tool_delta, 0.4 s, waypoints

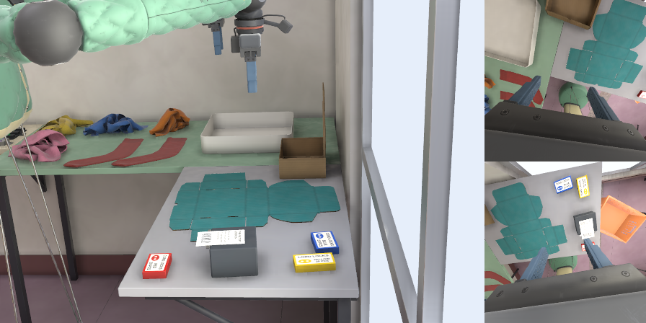R 7 314 1492, 0 100 1, -2 1 -100, 70. L -92 313 2058, 3 100 0, -2 0 -100, 90. Base. Camera 736, -2 32 95, 100 5 0

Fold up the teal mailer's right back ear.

R495445608502500500500 L513590622500505500500 B500500500
